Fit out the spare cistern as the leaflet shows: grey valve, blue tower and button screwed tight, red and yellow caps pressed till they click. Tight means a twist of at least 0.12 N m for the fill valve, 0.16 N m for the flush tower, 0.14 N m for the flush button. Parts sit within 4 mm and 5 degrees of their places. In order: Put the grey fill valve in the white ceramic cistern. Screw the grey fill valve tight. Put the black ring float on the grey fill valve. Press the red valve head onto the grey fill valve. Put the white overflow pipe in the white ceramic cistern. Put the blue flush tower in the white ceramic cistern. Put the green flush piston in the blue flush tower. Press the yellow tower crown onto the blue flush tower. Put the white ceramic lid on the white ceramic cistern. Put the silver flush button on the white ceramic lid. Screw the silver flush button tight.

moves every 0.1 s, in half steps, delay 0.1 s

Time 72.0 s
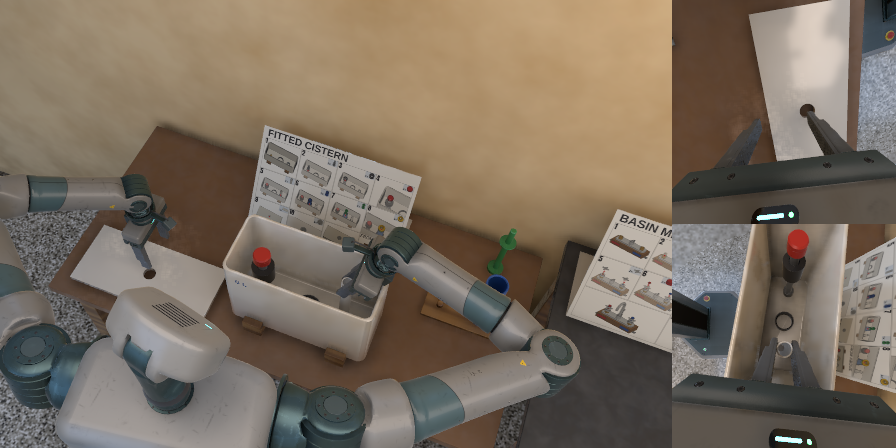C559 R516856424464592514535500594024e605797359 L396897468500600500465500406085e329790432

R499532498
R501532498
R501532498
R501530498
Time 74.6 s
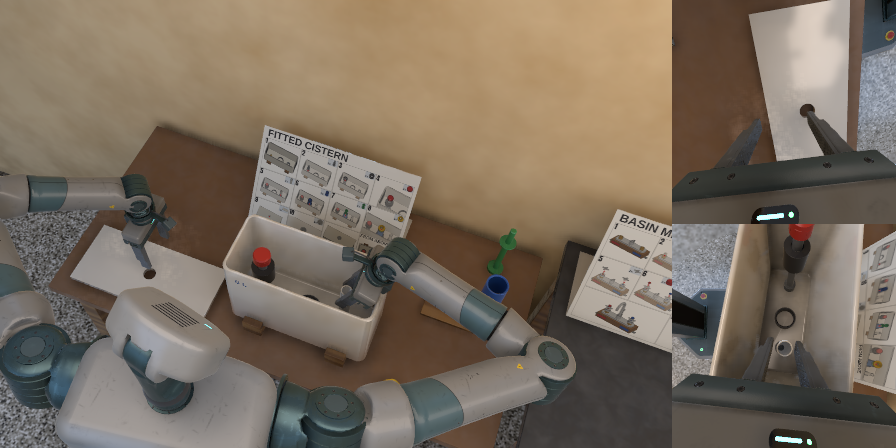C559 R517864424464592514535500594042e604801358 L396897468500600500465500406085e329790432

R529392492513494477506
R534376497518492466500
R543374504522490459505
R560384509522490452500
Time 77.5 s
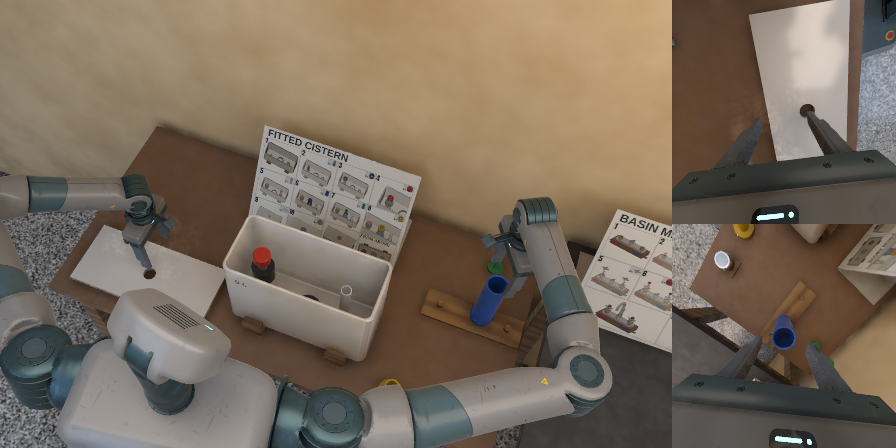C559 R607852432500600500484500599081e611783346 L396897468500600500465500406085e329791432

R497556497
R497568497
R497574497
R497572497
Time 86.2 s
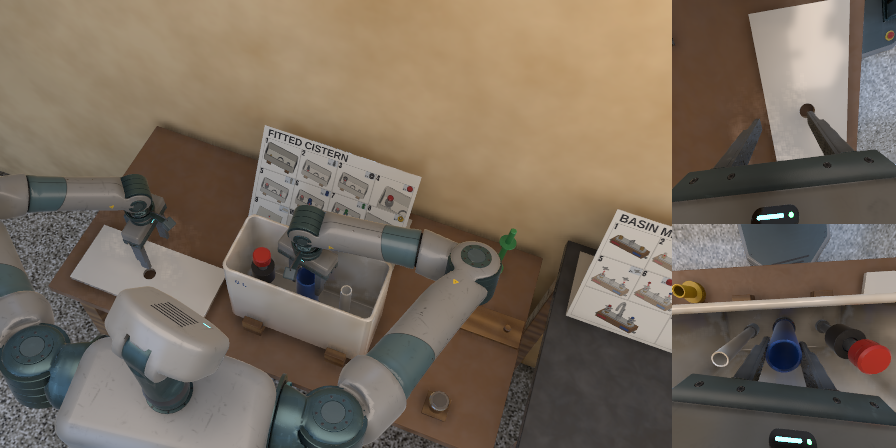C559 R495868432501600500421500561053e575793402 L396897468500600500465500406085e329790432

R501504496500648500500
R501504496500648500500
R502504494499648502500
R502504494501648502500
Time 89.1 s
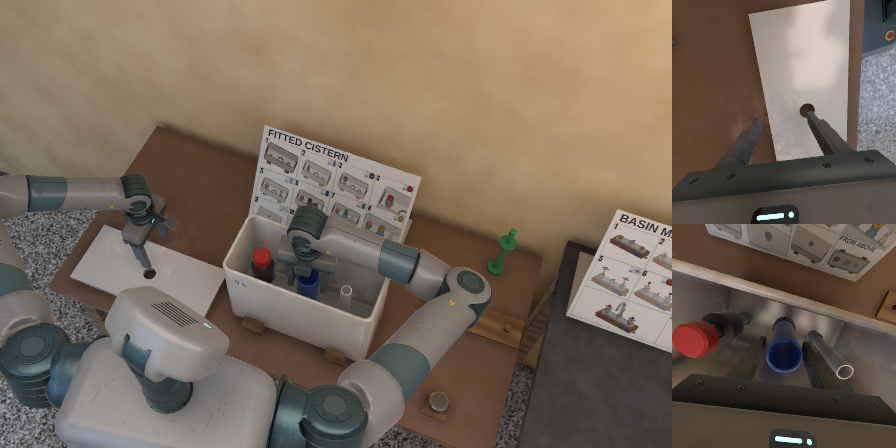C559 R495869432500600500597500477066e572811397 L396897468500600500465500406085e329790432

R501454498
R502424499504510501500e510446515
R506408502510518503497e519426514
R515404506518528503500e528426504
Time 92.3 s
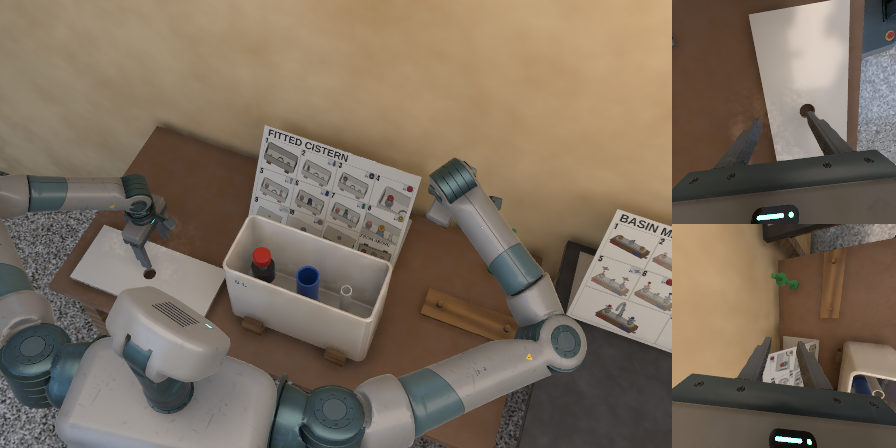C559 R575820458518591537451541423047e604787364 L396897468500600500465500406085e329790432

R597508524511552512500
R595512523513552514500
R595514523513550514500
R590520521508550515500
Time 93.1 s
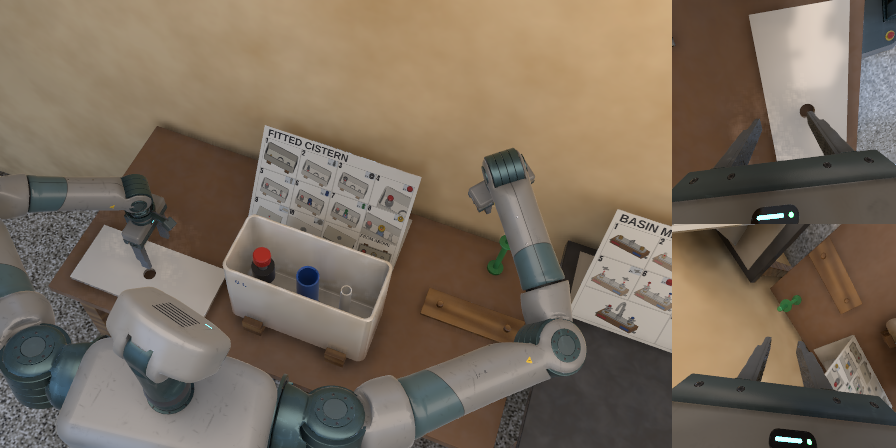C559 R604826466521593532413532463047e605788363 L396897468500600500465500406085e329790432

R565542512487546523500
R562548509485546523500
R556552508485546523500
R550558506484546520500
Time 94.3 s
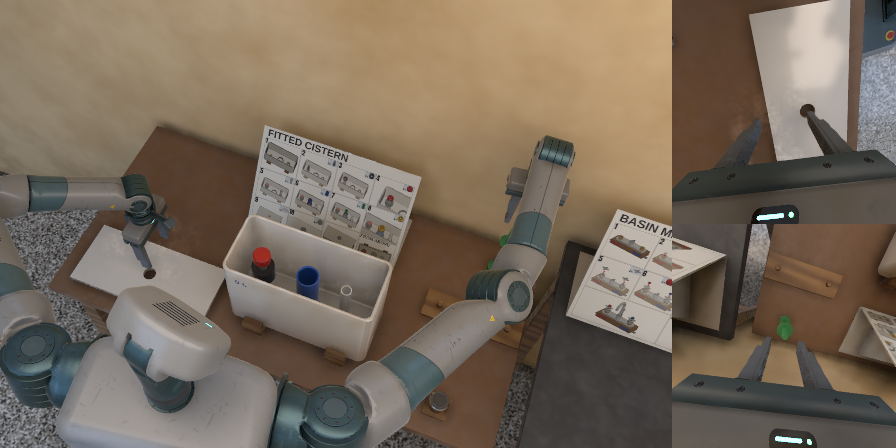C559 R621851469500600501403500523047e586794390 L396897468500600500465500406085e329790432

hold
R497498497500500500500
hold
R499500498
R497518497
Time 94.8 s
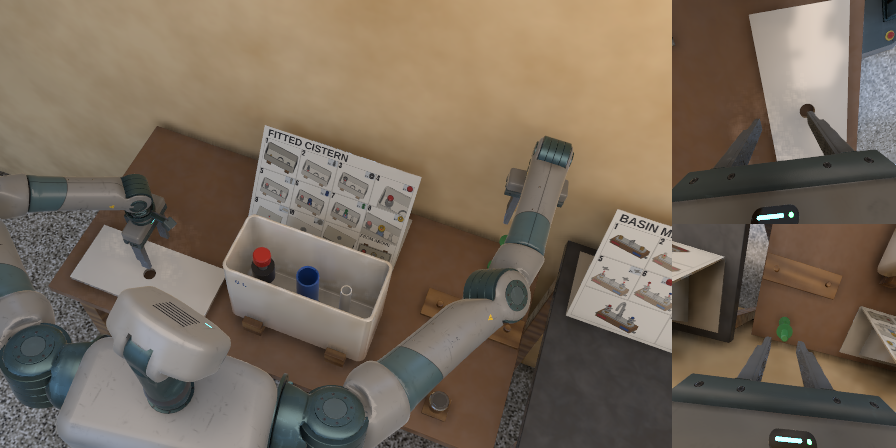C559 R621852469500600500403500524047e586794391 L396897468500600500465500406085e329790432

R497542497
R495560496
R497566497
R497550497
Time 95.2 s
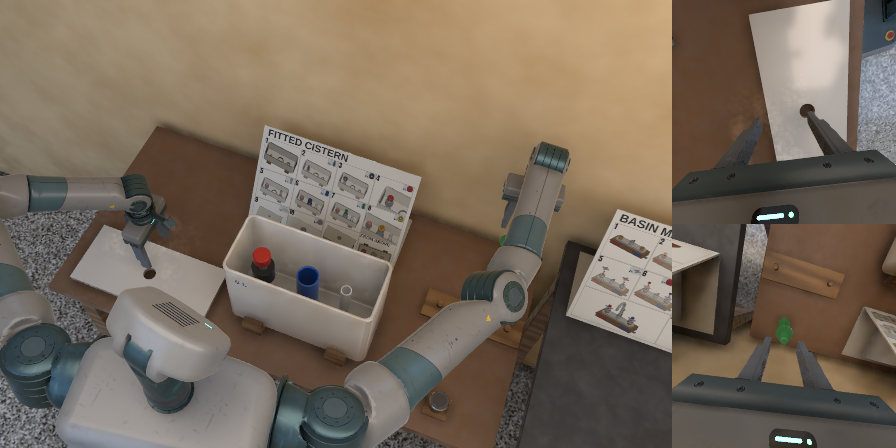C559 R621858469500600500403500524047e585796391 L396897468500600500465500406085e329790432

hold
hold
R497500497500500500460
R497498497500500500460
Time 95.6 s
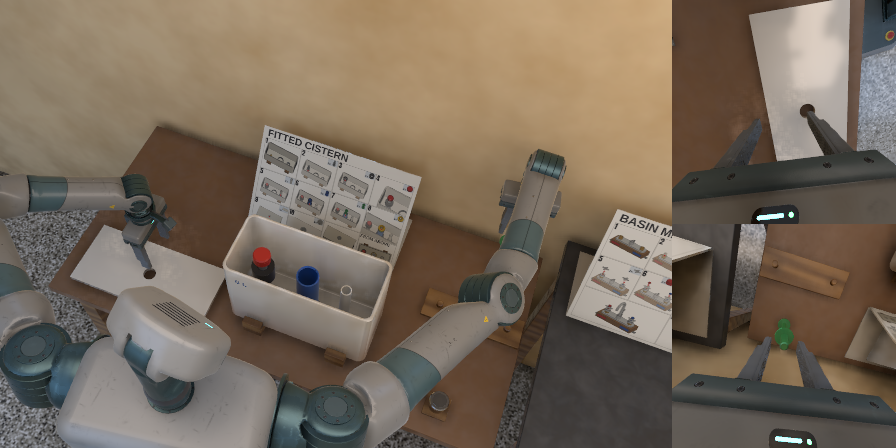C559 R621863469500600500403500524046e584799391 L396897468500600500465500406085e329790432

R497498497500500500467
hold
hold
R499498496
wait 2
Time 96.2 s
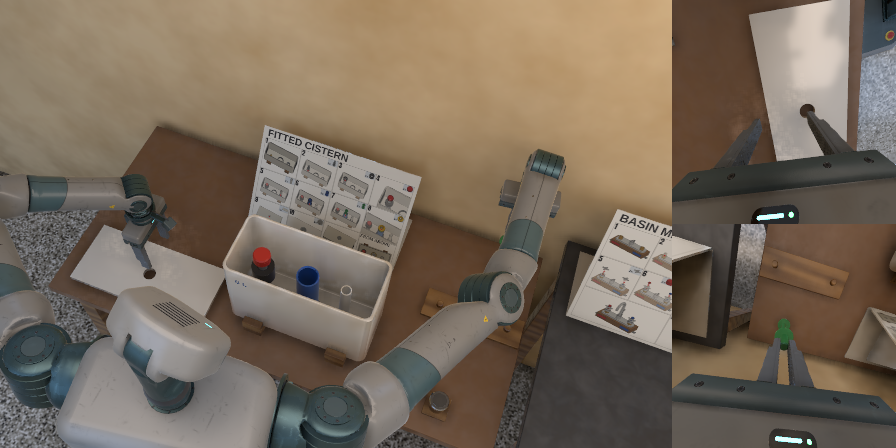C559 R621863469500600500403500524014e584799392 L396897468500600500465500406085e329790432

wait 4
R497498495
R495498495
hold
hold
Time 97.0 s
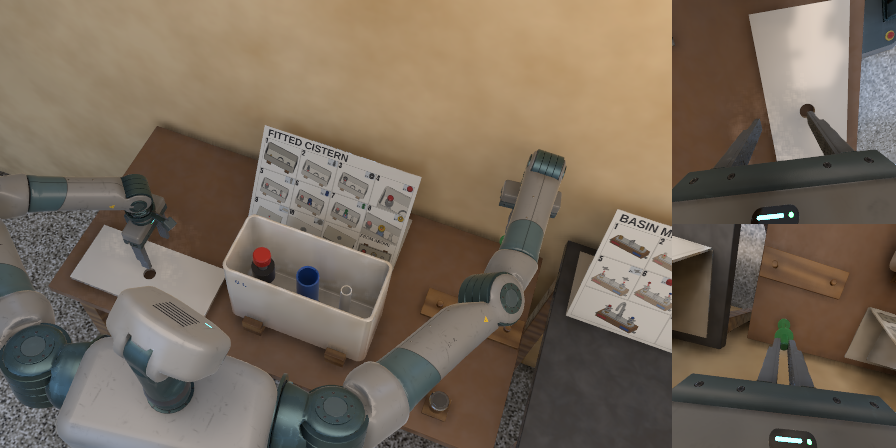C559 R621863469500600500403500524014e584799391 L396897468500600500465500406085e329790432

hold
hold
R495476496500498500500
R487452494500492500500
R468428489500478500500
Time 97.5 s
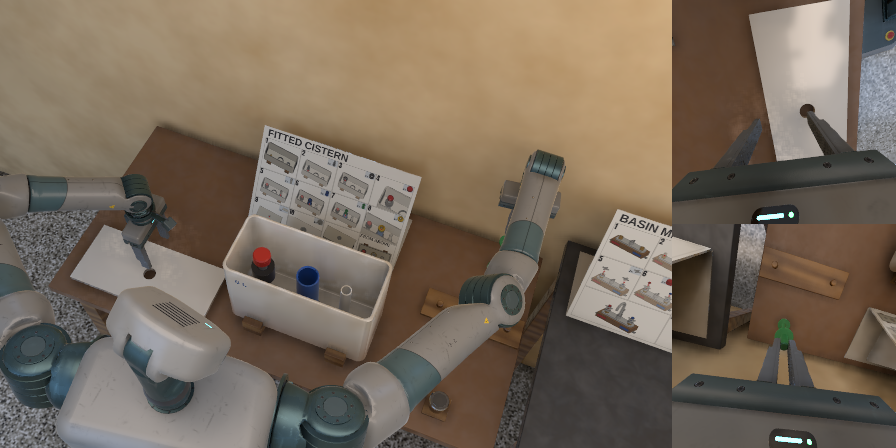C559 R621863469500600500403500524014e584800391 L396897468500600500465500406085e329790432

R445416480500466500500
R428412475499454502500
R420412473499450502500
R416412474499448502500
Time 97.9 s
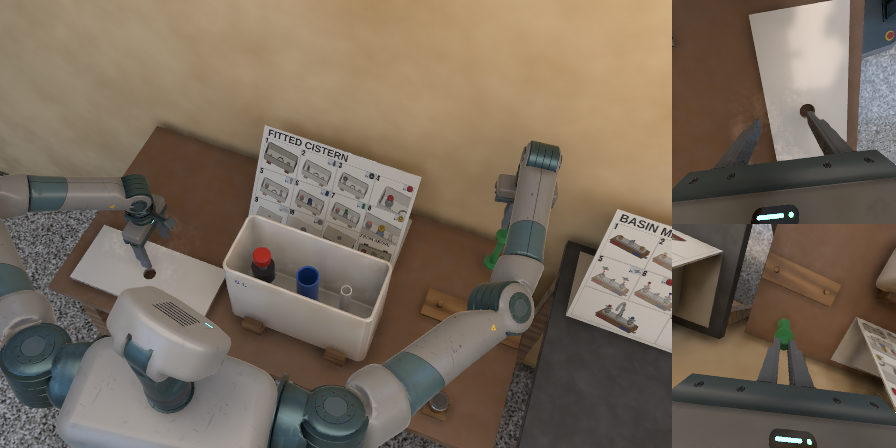C559 R614852467501600500400501509014e589799386 L396897468500600500465500406085e329790432

R416412474499448502500
R416410474499448502500
R416410474499448502500e514464496
R416408474499448502500e516450496
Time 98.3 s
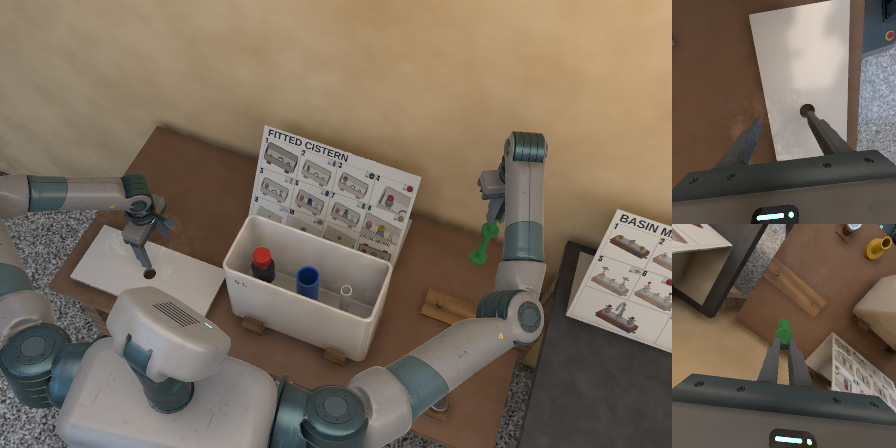C559 R602839463501600500402501482014e592798382 L396897468500600500465500406085e329790432

R416410474498446501500e519434493
R416410474498446501500e515428498
R416412474499446502500e515420498
R416410474499448502500e511420499
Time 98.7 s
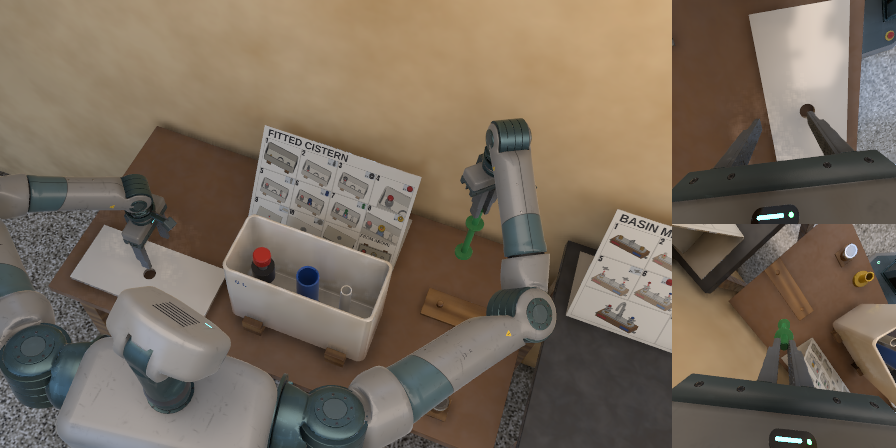C559 R590825459501600500411501455014e595790380 L396897468500600500465500406085e329790432

R416410472499448502500e509416498
R416410474499448502500e503416505
R416412474499448502500e498414506 Le505502504
R414412473499448502500e493412509
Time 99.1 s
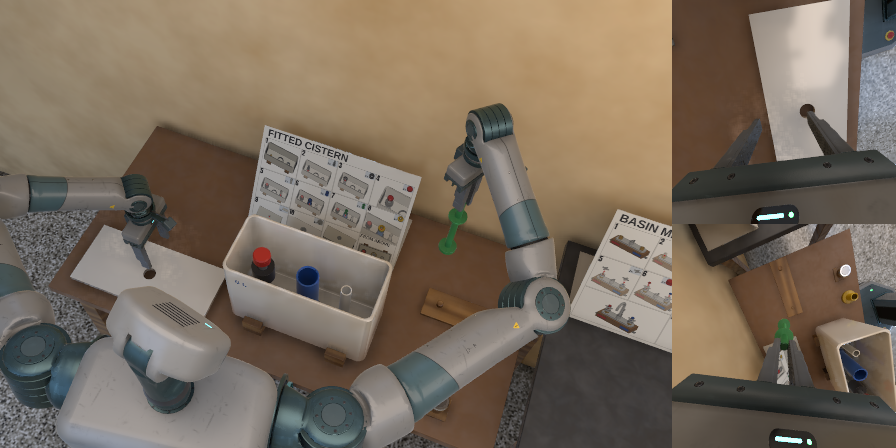C559 R577812456501600500427501432014e597777379 L396897468500600500465500406085e329790432

R414414473499448502500e489408509
R410416472499448502500e488412507
R408420472499448502500e483410508
R406424471499448502500e479410509
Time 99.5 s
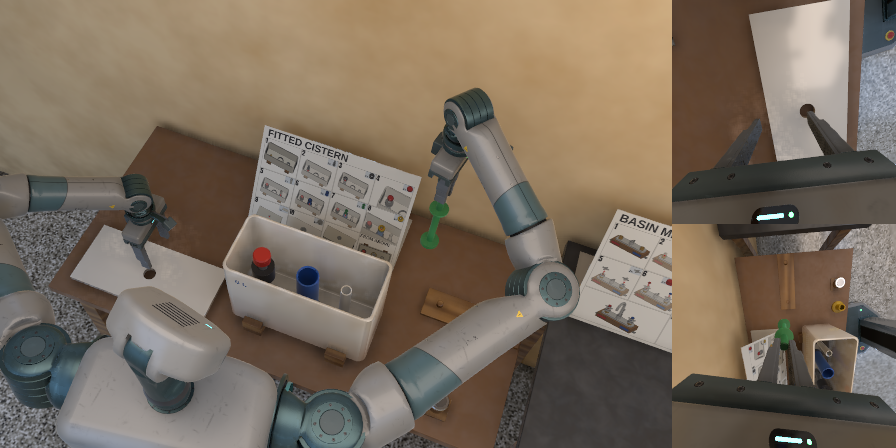C559 R564799452500600500449500414014e596764380 L396897468500600500465500406085e329790432

R404428471500448500500e474408509
R401434470500448500500e471408508
R397438468500448500500e466408509
R395446466499448502500e462410508
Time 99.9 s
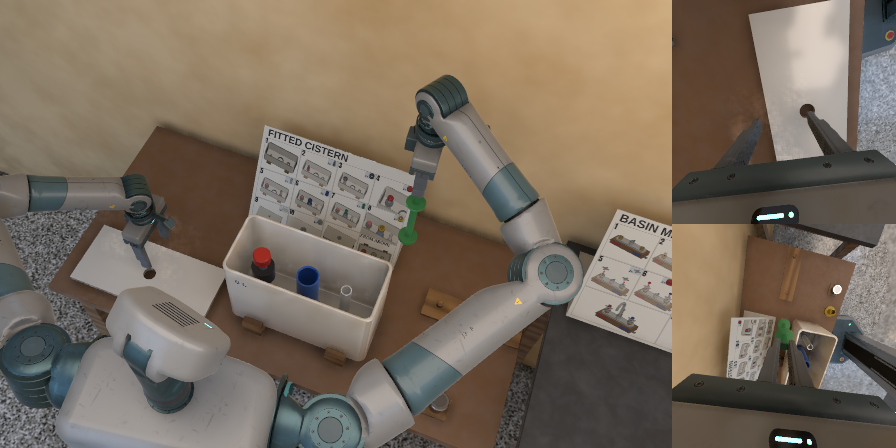C559 R549788448500600500475500403014e593749381 L396897468500600500465500406085e329790432

R393452465499448502500e458412509
R391462465499448502500e457422513
R389470466500448500500e454440522
R387482466500448500500e453460532
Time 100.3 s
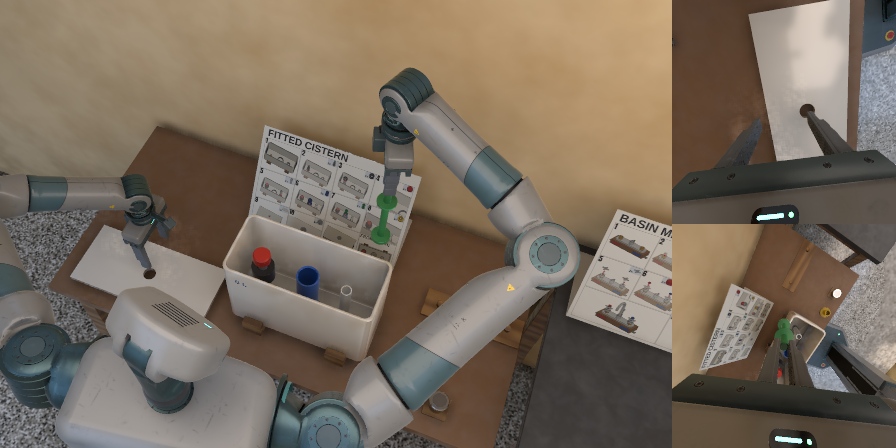C559 R533781443500600500503500400014e588735381 L396897468500600500465500406085e329790432

R385494465500448500500
R386506463499448502500
R388518464499448502500
R393536465499448502500
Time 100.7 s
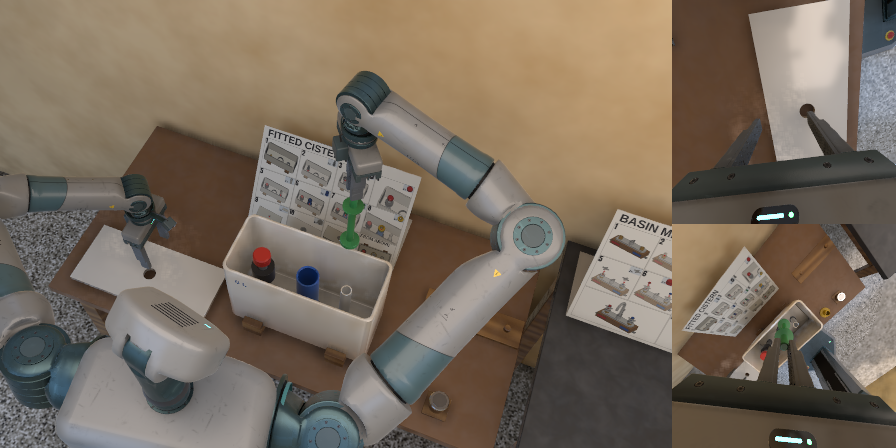C559 R515779438501600500530500405014e580730386 L396897468500600500465500406085e329790432

R403554468499448502500
R422574474499448502500
R441586479499450502500
R465582486499458502500
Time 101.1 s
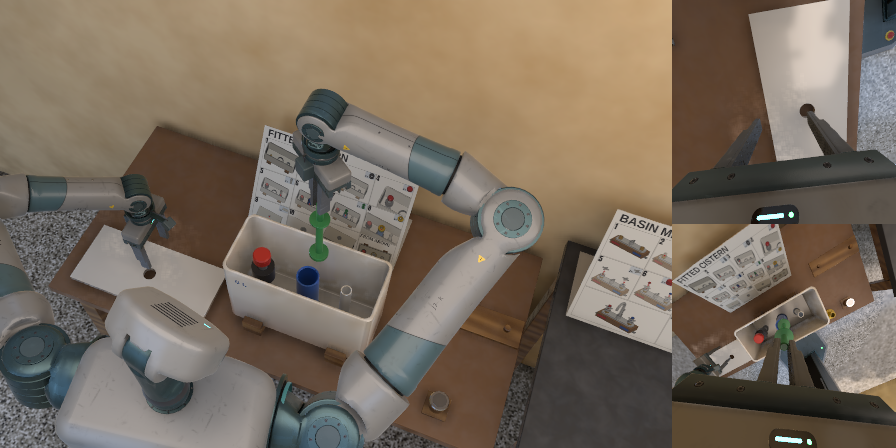C559 R499786433501600500556500417014e574732394 L396897468500600500465500406085e329790432

R480568490499468502500
R493542494500480500500
hold
hold
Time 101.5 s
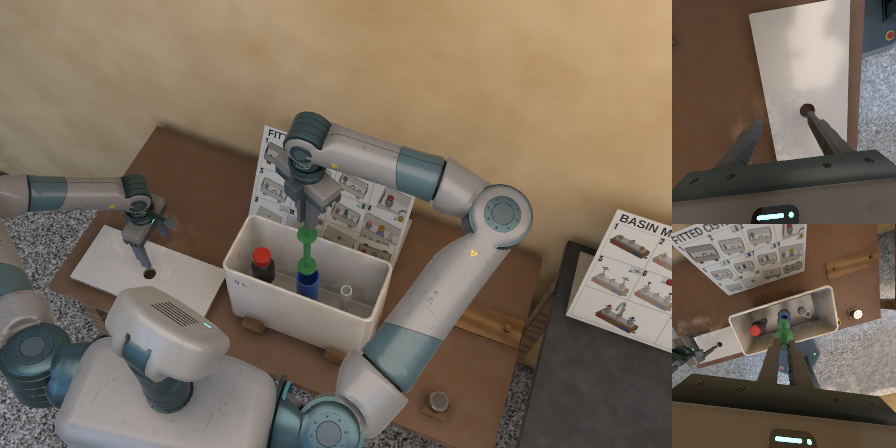C559 R495798432500600500571500429014e573738399 L396897468500600500465500406085e329790432

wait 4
R502498499
hold
R504500499
R503500497
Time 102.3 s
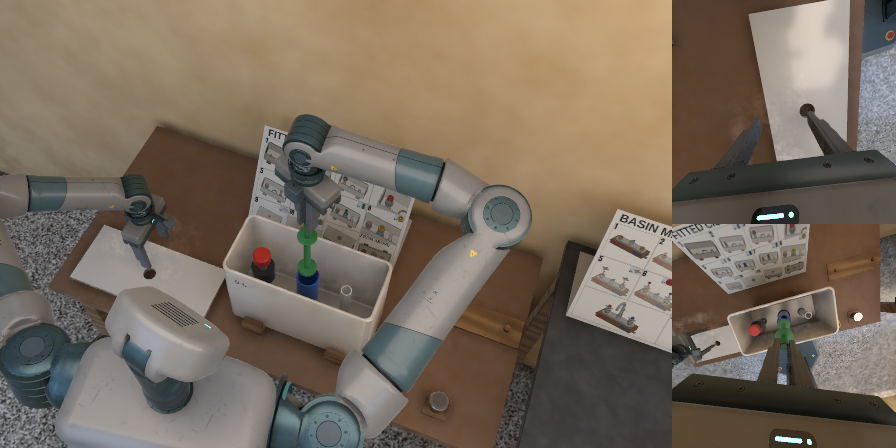C559 R495799432500600500572499431014e573739399 L396897468500600500465500406085e329790432

hold
R501498496
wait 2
R502522499
R502544499
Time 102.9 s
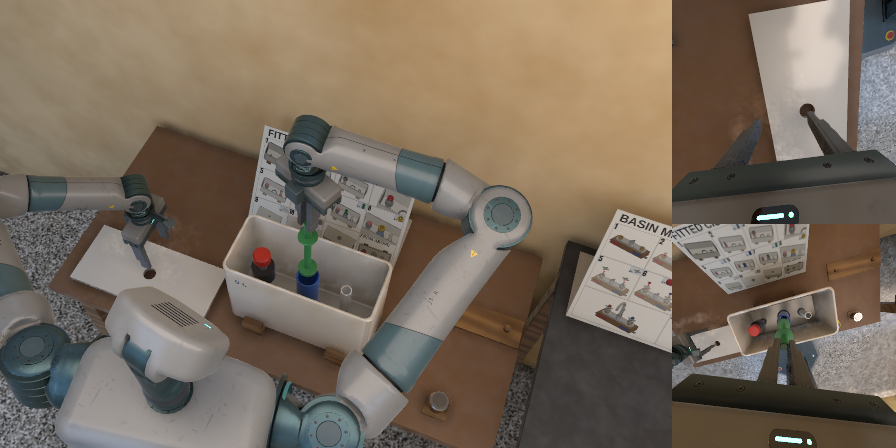C559 R495799432500600500572499431014e573739399 L396897468500600500465500406085e329790432

R502560499
R502558499502500501500
R501552498
R501552496
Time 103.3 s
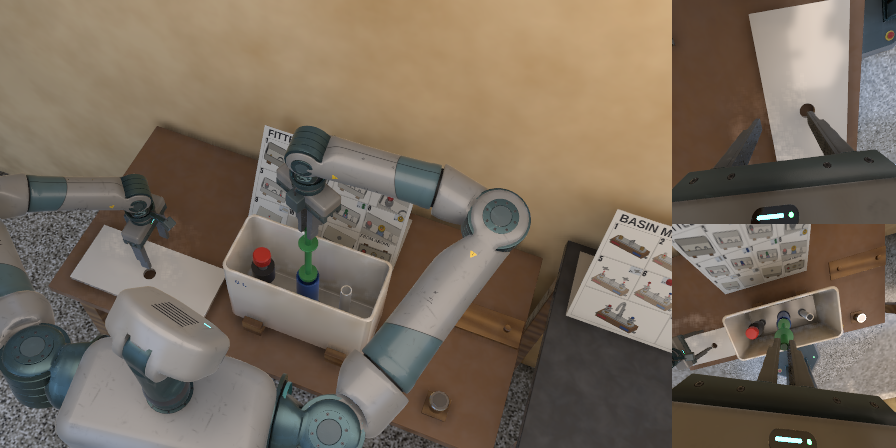C559 R495807432500600500572500431014e574743400 L396897468500600500465500406085e329790432

R501564496e506536508
R501580496e505544510
R501596496e505554512
R501602496e505558512
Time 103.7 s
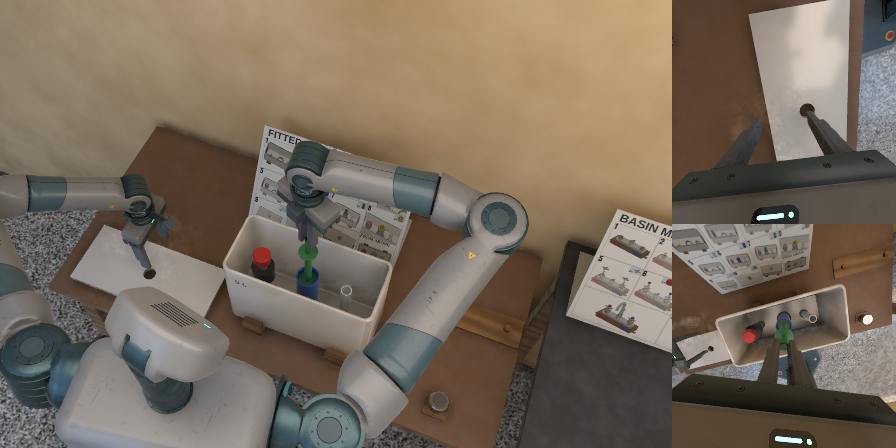C559 R495818432500600500572500431014e575749401 L396897468500600500465500406085e329790432

R501604496
R501604498
R501598496
R501592496
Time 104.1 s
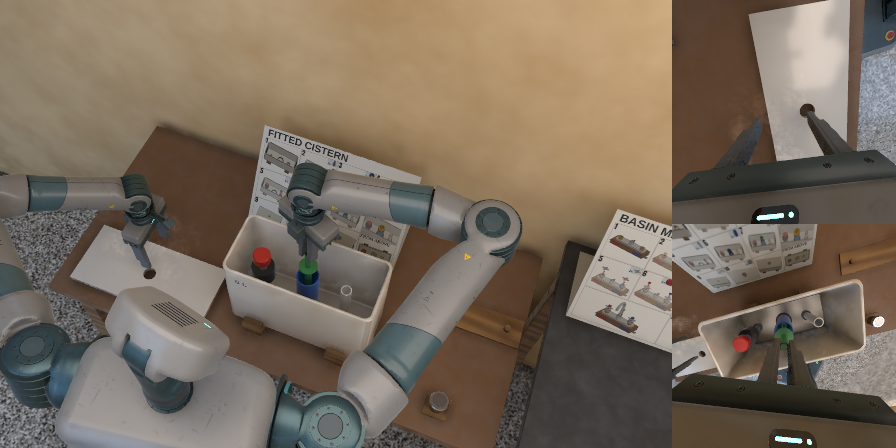C559 R496834432500600500572500431014e575758403 L396897468500600500465500406085e329790432

R501582496
R501574496
R501566498
R499560498
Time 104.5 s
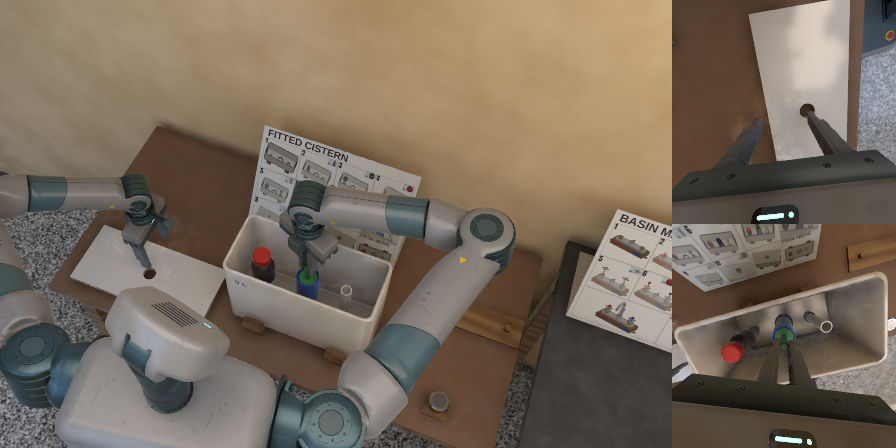C559 R496848432500600500572500431014e575767404 L396897468500600500465500406085e329790432

R501550498
R501540498e495522505
R501526496
hold
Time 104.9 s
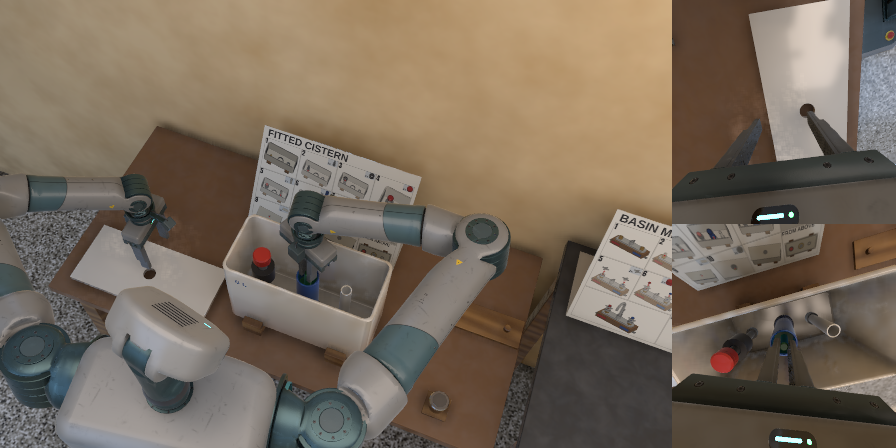C559 R496856432500600500572500431014e575772405 L396897468500600500465500406085e329790432

hold
hold
R501502498499500502500
hold
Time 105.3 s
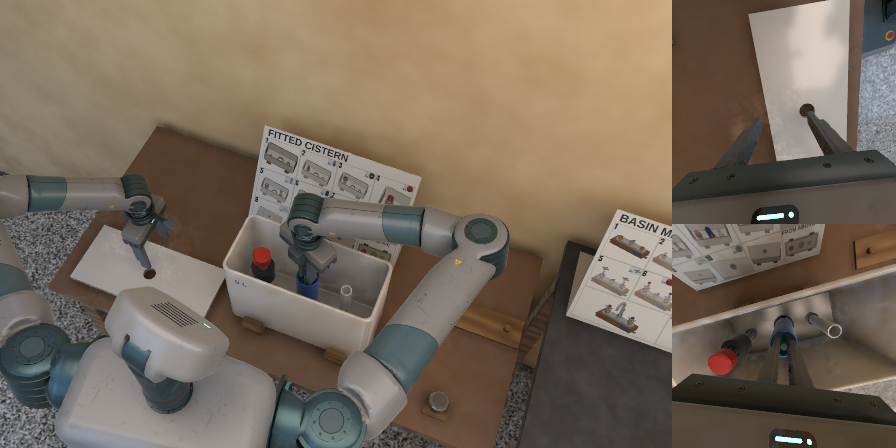C559 R495856432500600501572500431014e574772405 L396897468500600500465500406085e329790432

hold
R501498498500500500500
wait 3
R501498498500500500512
hold
